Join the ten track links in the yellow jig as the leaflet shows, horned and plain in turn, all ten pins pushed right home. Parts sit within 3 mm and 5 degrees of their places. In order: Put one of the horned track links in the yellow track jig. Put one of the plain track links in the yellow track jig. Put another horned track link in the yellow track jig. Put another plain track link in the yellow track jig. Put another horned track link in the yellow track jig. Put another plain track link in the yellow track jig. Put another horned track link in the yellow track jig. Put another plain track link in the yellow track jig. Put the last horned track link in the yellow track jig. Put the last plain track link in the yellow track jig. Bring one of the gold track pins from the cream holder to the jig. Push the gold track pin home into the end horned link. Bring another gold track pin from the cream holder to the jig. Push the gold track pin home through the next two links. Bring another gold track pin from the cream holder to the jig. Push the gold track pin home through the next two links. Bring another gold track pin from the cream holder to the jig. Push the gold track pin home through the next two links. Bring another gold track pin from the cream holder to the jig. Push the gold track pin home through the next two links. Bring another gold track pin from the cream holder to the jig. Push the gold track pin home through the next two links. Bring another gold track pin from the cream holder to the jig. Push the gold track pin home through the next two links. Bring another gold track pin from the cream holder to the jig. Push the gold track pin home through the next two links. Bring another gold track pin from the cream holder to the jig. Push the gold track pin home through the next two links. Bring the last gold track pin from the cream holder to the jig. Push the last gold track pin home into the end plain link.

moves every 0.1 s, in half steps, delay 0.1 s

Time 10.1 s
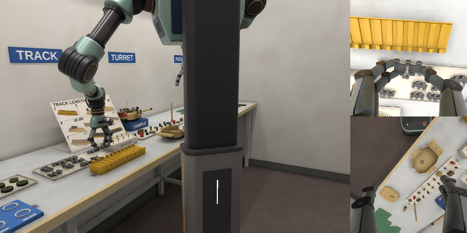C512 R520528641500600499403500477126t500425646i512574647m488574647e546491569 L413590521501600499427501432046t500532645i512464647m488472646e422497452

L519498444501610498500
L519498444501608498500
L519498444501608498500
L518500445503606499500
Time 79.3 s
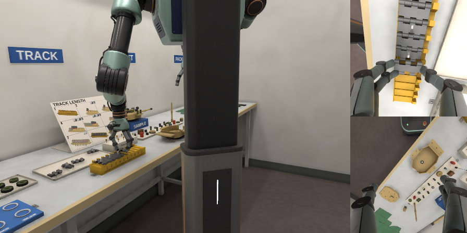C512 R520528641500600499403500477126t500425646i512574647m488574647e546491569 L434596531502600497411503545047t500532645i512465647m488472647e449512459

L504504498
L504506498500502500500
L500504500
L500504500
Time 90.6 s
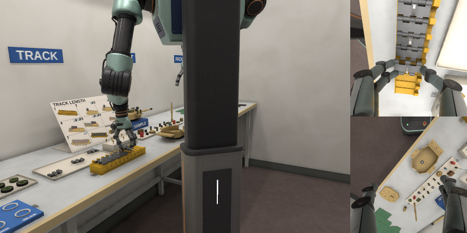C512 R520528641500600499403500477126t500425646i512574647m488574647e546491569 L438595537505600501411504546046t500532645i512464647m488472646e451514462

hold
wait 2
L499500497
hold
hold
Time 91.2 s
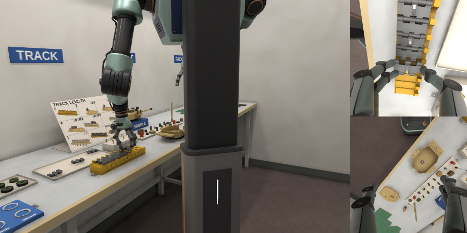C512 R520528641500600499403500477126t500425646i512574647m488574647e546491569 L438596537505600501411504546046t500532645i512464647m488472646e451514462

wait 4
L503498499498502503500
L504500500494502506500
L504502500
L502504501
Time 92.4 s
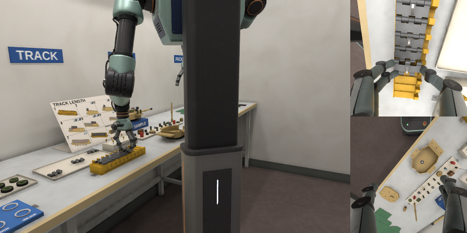C512 R520528641500600499403500477126t500425646i512574647m488574647e546491569 L438597537502600498412503547046t500532645i512464647m488472646e453515464

L505500499
L500502500
L498504499
L500506500
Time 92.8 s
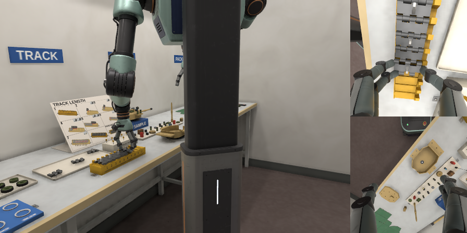C512 R520528641500600499403500477126t500425646i512574647m488574647e546491569 L438598537502600498412503547046t500532645i512464647m488472646e454515464

hold
hold
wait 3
Lt500495499i500507499m500502499
Lt500501500i500501500m500501500
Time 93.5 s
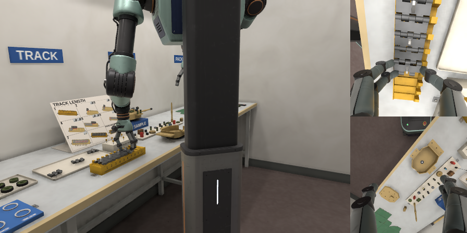C512 R520528641500600499403500477126t500425646i512574647m488574647e546491569 L438599537502600498411502546046t500532645i512464647m488472646e454515465

L501500498t500502500i500498500m500498500
L501500498t500503500i500497500m500497500
Lt500504500i500496500m500495500
Lt500508500i500494500m500490500
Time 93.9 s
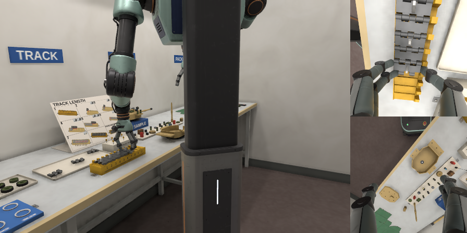C512 R520528641500600499403500477126t500425646i512574647m488574647e546491569 L438599537502600498411502546050t500533645i512461647m488470646e454515465

Lt500510501i500496500
Lt500509500i500500499m500493500
Lt500506500
Lt500501500i500502500
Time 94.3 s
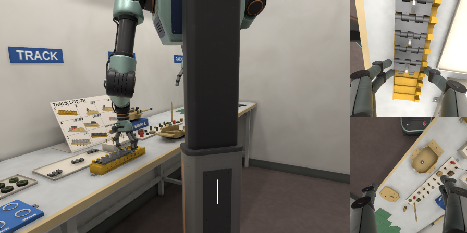C512 R520528641500600499403500477126t500425646i512574647m488574647e546491569 L438599537502600498412503547066t500543645i512458647m488461646e454515465

L501484498500498500500t500498500
L499462497500494500500t500497500
L489450496500468500500
L472458493499430502500
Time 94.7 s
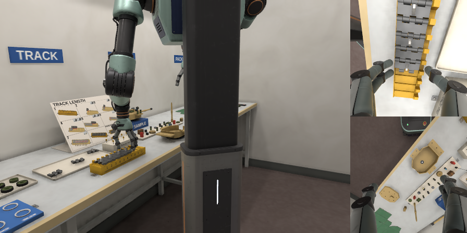C512 R520528641500600499403500477126t500425646i512574647m488574647e546491569 L438594537502600498410503543065t500542645i512459647m488461646e451514463

L457474491498402503500
L454490492498392503500
L454498492499390502500
L454498492499390502500
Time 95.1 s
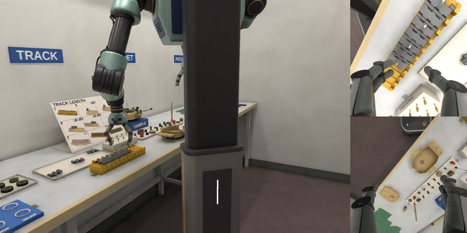C512 R520528641500600499403500477126t500425646i512574647m488574647e546491569 L427590536502600498406501466064t500541645i512460647m488461646e441511461

L454498492499392502500
L454500492498388503500
L455500490498388503500
L457500491501392503500
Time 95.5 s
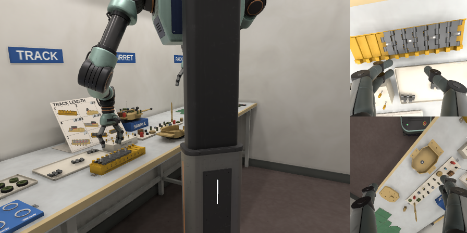C512 R520528641500600499403500477126t500425646i512574647m488574647e546491569 L419590534501600498449499414064t500541645i512460647m488461646e431507461

L457498491501392503500
L455498490499390502500
L456498493499392502500
L454500492501390503500
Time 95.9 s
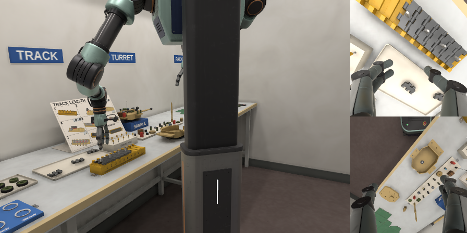C512 R520528641500600499403500477126t500425646i512574647m488574647e546491569 L408590533501600498534498406064t500541645i512460647m488461646e423503461

L456500493501390503500
L457498491499392502500
L456498493499390502500
L454498492501388503500
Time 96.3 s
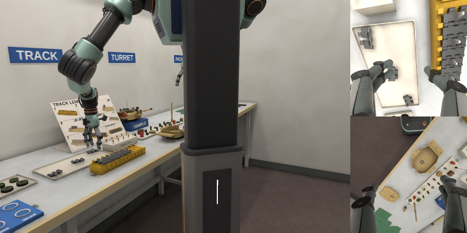C512 R520528641500600499403500477126t500425646i512574647m488574647e546491569 L399591531501600499586498449064t500541645i512460647m488461646e417499462

L457500491501392503500
L457500491502392501500
L457504491502392501500
L455512490499392502500
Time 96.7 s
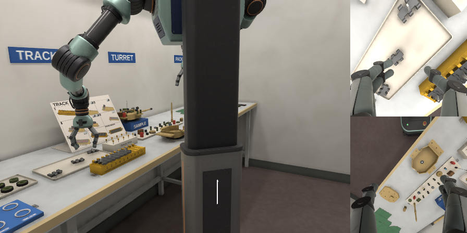C512 R520528641500600499403500477126t500425646i512574647m488574647e546491569 L389591530501600500597499525064t500541645i512460647m488461646e413496463

L463522492499410502500
L479532497502442501500
L492530498502470501500
L499514497
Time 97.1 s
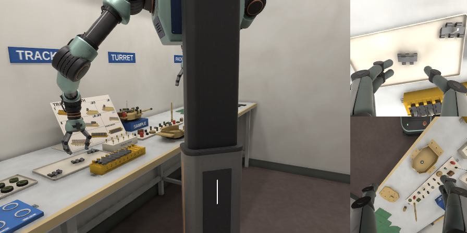C512 R520528641500600499403500477126t500425646i512574647m488574647e546491569 L382597529501600500569499573064t500541645i512460647m488461646e414499467

hold
hold
hold
hold
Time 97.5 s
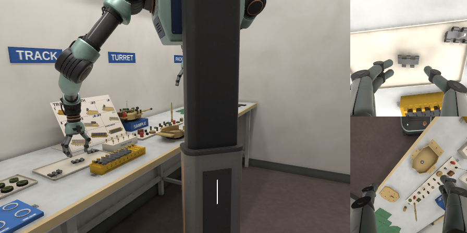C512 R520528641500600499403500477126t500425646i512574647m488574647e546491569 L382598529500600500567500574064t500541645i512460647m488461646e414499467

hold
hold
L503498499
hold
hold
hold
hold
hold
L503496499
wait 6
L504512498
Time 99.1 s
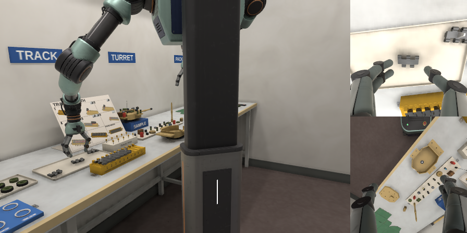C512 R520528641500600499403500477126t500425646i512574647m488574647e546491569 L382598529500600500567500574064t500541645i512460647m488461646e414499467

L502526497
L503534499500498500500
L503532499
L503526499
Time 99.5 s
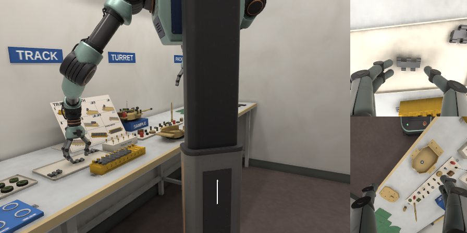C512 R520528641500600499403500477126t500425646i512574647m488574647e546491569 L383606529501600500567500575064t500541645i512460647m488461646e418503471

L501518498
L504510498
L504502498
hold
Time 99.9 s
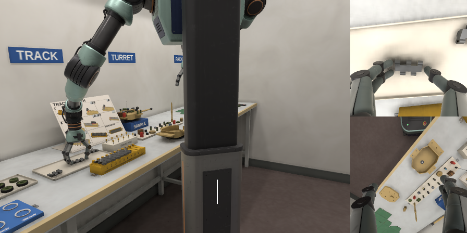C512 R520528641500600499403500477126t500425646i512574647m488574647e546491569 L382607529500600500567500575064t500541645i512459647m488461646e419504473

Li500501500
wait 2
L503498499500500500500t500492500i500508500m500508500
Lt500488500i500512500m500512500
Lt500488500i500512500
Lt500499500i500501500m500501500
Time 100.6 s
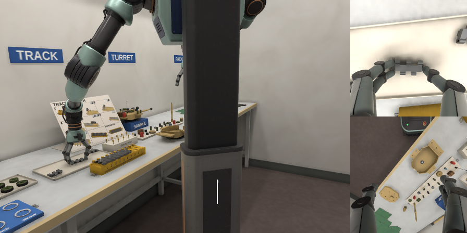C512 R520528641500600499403500477126t500425646i512574647m488574647e546491569 L383607529500600500567500575051t500534646i512465647m488468646e419504473

Lt500497499i500504499m500499500
Lt500493498i500507498m500502499
Lt500490498i500508499m500505499
Lt500489498i500511499m500507499
Li500512499
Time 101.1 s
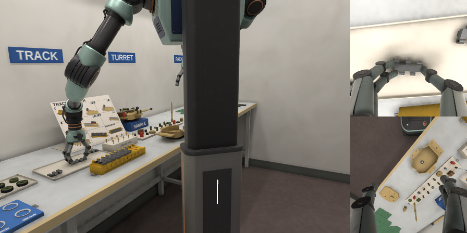C512 R520528641500600499403500477126t500425646i512574647m488574647e546491569 L383607529500600500567500575047t500532645i512464646m488472645e419504473

Lt500489498i500513498m500505499
L501486498i500514498
L501464498
L505438499500512500500
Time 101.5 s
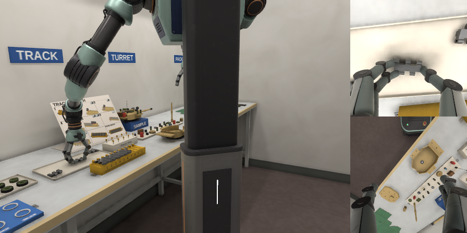C512 R520528641500600499403500477126t500425646i512574647m488574647e546491569 L382603529500600500567500574046t500532645i512464647m488473645e418503471

L517418503500534500500
L530426504500562500500
L544452507499586497500
L550478510499600497500
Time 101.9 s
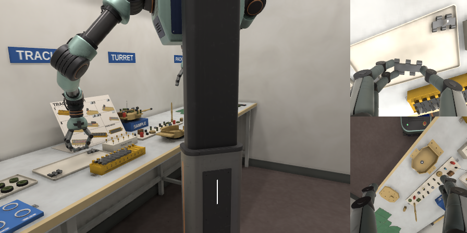C512 R520528641500600499403500477126t500425646i512574647m488574647e546491569 L389591530500600500594500534046t500532645i512465647m488473645e413496463

L550490513501606498500
L550496510500606500500
L551498508501608498500
L552498509501608498500
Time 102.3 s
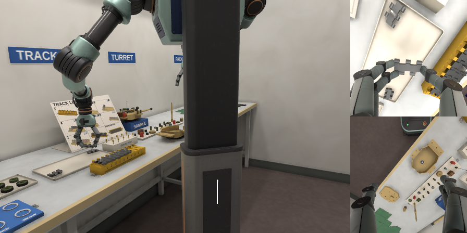C512 R520528641500600499403500477126t500425646i512574647m488574647e546491569 L399590533501600500591499459046t500532645i512465647m488473645e417499462

L550498510501604498500
L551498511501606498500
L551496511501608498500
L550498510501608498500
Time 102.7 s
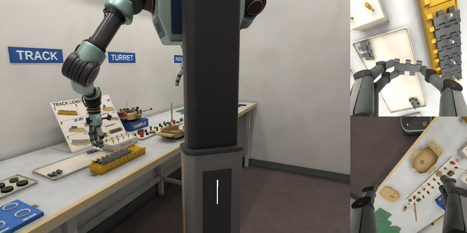C512 R520528641500600499403500477126t500425646i512574647m488574647e546491569 L409590535502600499538499408046t500532645i512465647m488473645e424504462

L550498510501608498500
L551498511503608499500
L552496509503606499500
L551498508501606498500
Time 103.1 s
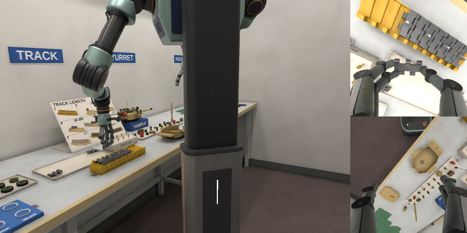C512 R520528641500600499403500477126t500425646i512574647m488574647e546491569 L418590537502600499472500404046t500532645i512465647m488473645e432508463

L551498508501608498500
L550498510503606499500
L551498511504606498500
L550498510502604497500
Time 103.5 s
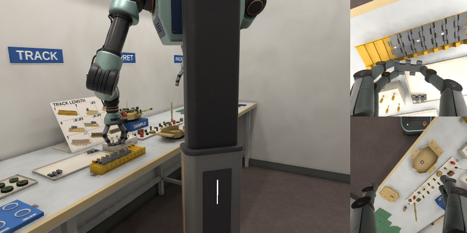C512 R520528641500600499403500477126t500425646i512574647m488574647e546491569 L429590540503600499409502458046t500532645i512465647m488473645e442512464

L550496510501606498500
L550498510503608499500
L549502512504604498500
L539512509504582498500
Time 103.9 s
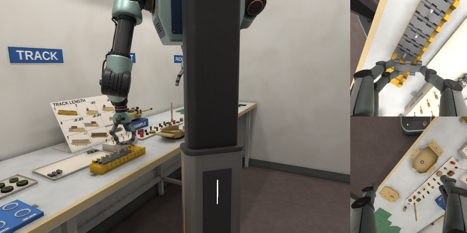C512 R520528641500600499403500477126t500425646i512574647m488574647e546491569 L438591542503600499403503523046t500532645i512465647m488473645e452515466

L526526503503552499500
L512528500500524500500
hold
hold
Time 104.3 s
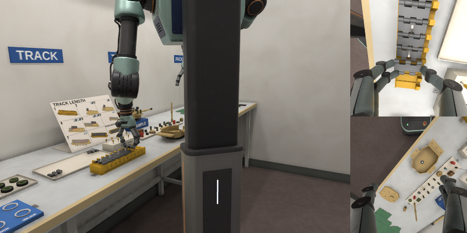C512 R520528641500600499403500477126t500425646i512574647m488574647e546491569 L441595543503600498412504547046t500532645i512465647m488473645e457516469

hold
hold
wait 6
L503500499500502504500
L503504499498504508500
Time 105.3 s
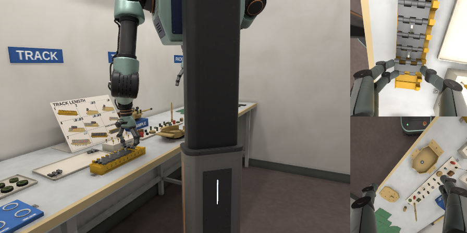C512 R520528641500600499403500477126t500425646i512574647m488574647e546491569 L441595543502600498412503547046t500532645i512465647m488473645e457516468

L504506498
L503506499
L500504500
L497502501
